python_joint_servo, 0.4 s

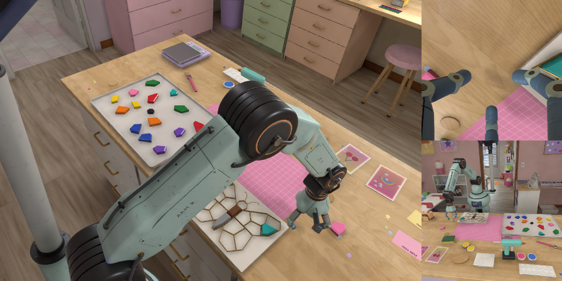R joints 13 39 95 1 36 -116, 506 -131 60, 2 -3 -100, -20 98 -3, 61, tips 0 -39 146, 33 19 147, -33 19 146. Torso joints 270. Base. Camera -42 -287 891, 48 52 -71, 75 -66 2
arm.servo_j([0.232, 0.685, 1.661, 0.017, 0.630, -2.019])
arm.gripper.move(0.061)
arm.move_thumb(0.000, -0.039, 0.146)
arm.move_index(0.033, 0.019, 0.147)
arm.move_middle(-0.033, 0.019, 0.146)
torso.move(0.270)
base.move(0.000, 0.000, 0.000)

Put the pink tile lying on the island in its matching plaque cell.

arm.servo_j([0.304, 0.940, 1.159, 0.050, 0.900, -2.553])
arm.move_thumb(0.000, -0.040, 0.146)
arm.move_index(0.033, 0.020, 0.146)
arm.move_middle(-0.034, 0.019, 0.146)
